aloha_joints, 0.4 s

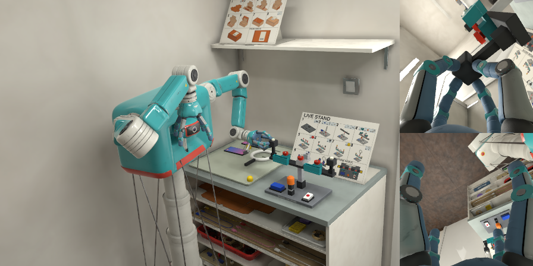R joints 87 62 -38 127 123 -112 4, 285 -209 487, 0 0 -100, 0 100 0, 126, tips 0 -73 123, 72 0 123, 0 72 123, -72 0 123. L joints 17 94 -96 124 88 76 -29, 294 422 217, 97 -24 -3, -3 0 -100, 24, tips 0 20 122, 20 0 123, 0 -17 122, -21 0 123. Torso joints 601. Base. Camera 1040 -1264 961, -53 78 -34, 84 53 -11
[0.294, 1.634, -1.684, 2.170, 1.529, 1.326, -0.506, 0.19, 0.000, 0.020, 0.122, 0.020, 0.000, 0.123, 0.000, -0.017, 0.122, -0.021, 0.000, 0.123, 1.519, 1.079, -0.657, 2.223, 2.147, -1.958, 0.063, 1.00, 0.000, -0.073, 0.123, 0.072, 0.000, 0.123, 0.000, 0.072, 0.123, -0.072, 0.000, 0.123, 0.601, 0.000, 0.000, 0.000]

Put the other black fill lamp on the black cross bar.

[0.274, 1.574, -1.683, 2.109, 1.512, 1.357, -0.507, 0.07, 0.000, -0.002, 0.110, -0.011, 0.004, 0.104, 0.000, 0.011, 0.103, 0.010, 0.004, 0.104, 1.519, 1.079, -0.656, 2.223, 2.147, -1.958, 0.063, 1.00, 0.000, -0.073, 0.123, 0.072, 0.000, 0.123, 0.000, 0.072, 0.123, -0.072, 0.000, 0.123, 0.601, 0.000, 0.000, 0.000]
